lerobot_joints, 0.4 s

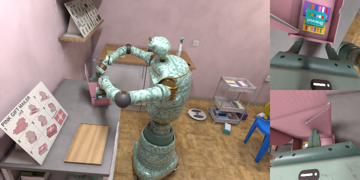R joints 106 49 -100 109 75 -52 72, 612 -151 150, 63 37 -68, 34 -92 -18, 0. L joints 102 28 -99 100 112 -65 7, 505 14 82, 8 -43 -90, -99 -17 -1, 76. Torso joints 271. Base. Camera 420 1192 877, -11 -85 -51, -99 7 10
{"right_j1.pos": 105.7, "right_j2.pos": 49.1, "right_j3.pos": -99.9, "right_j4.pos": 108.8, "right_j5.pos": 74.7, "right_j6.pos": -52.1, "right_j7.pos": 71.7, "right_grip.pos": 0, "left_j1.pos": 102.0, "left_j2.pos": 28.5, "left_j3.pos": -99.4, "left_j4.pos": 100.5, "left_j5.pos": 111.6, "left_j6.pos": -64.9, "left_j7.pos": 7.4, "left_grip.pos": 69, "t1.pos": 270.6, "forward.pos": 0.0, "left.pos": 0.0, "turn_left.pos": 0.0}

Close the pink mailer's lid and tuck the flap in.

{"right_j1.pos": 111.4, "right_j2.pos": 52.4, "right_j3.pos": -100.8, "right_j4.pos": 115.3, "right_j5.pos": 85.1, "right_j6.pos": -59.0, "right_j7.pos": 64.4, "right_grip.pos": 0, "left_j1.pos": 101.7, "left_j2.pos": 28.0, "left_j3.pos": -100.0, "left_j4.pos": 100.2, "left_j5.pos": 110.8, "left_j6.pos": -64.9, "left_j7.pos": 7.8, "left_grip.pos": 69, "t1.pos": 270.2, "forward.pos": 0.0, "left.pos": 0.0, "turn_left.pos": 0.0}
